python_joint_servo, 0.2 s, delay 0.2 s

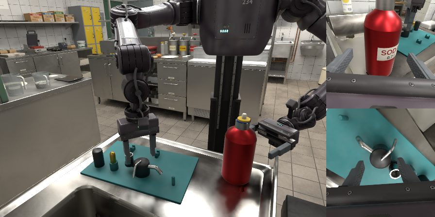R joints 83 37 -104 68 -70 1 -95, 563 -266 939, 0 0 -100, 60 -80 0, 66. L joints 13 54 -65 103 14 13 -140, 465 69 959, 63 -76 -17, -77 -64 -1, 110. Torso joints 856. Base. Camera 1043 -62 1299, -89 -24 -38, -25 97 -3
right.servo_j([1.442, 0.646, -1.819, 1.190, -1.224, 0.022, -1.652])
right.gripper.move(0.066)
left.servo_j([0.228, 0.943, -1.142, 1.790, 0.248, 0.234, -2.450])
left.gripper.move(0.110)
torso.move(0.856)
base.move(0.000, 0.000, 0.000)

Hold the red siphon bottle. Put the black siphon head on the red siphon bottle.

right.servo_j([1.376, 0.605, -1.837, 1.117, -1.157, 0.017, -1.678])
left.servo_j([0.319, 0.770, -1.152, 1.662, 0.180, 0.181, -2.462])
